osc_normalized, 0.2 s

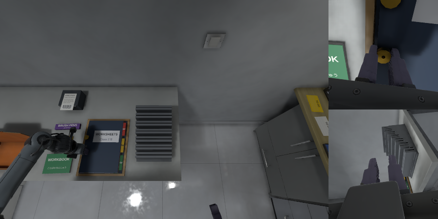R 108 -210 151, 97 25 -3, 0 -10 -99, 20. L 358 449 41, 0 0 -100, -8 -100 0, 22. Base. Head 0 66. Camera 220 0 921, 41 0 -91, 0 -100 0

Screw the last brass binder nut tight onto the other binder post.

[0.000, 0.000, 0.000, 0.000, 0.000, 0.000, 0.57, 0.000, 0.000, 0.000, 0.000, 0.000, 0.000, 0.21, 0.000, 0.000, 0.000, 0.000, 0.000]
